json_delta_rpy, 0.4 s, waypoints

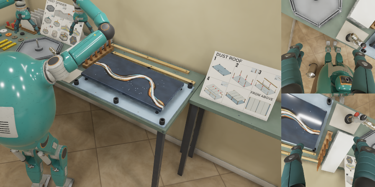R 465 -230 1153, 0 1 -100, 0 100 1, 126, tips 0 -75 146, 12 74 147, -12 74 147. L 423 115 1154, -1 0 -100, 0 -100 0, 126, tips 0 75 145, 12 -74 147, -12 -74 147. Base. Camera -1025 -790 2000, 75 9 -65, 14 -99 3

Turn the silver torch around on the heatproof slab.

{"right": {"position": {"x": 0.9, "y": 0.3, "z": 0.2}, "rotation": {"roll": -0.1, "pitch": 0.0, "yaw": 0.0}}, "left": {"position": {"x": 0.4, "y": 0.0, "z": 0.7}, "rotation": {"roll": 0.0, "pitch": -0.1, "yaw": 0.0}}, "base": {"forward": -0.9, "left": -21.4, "turn_left": 1.0}}
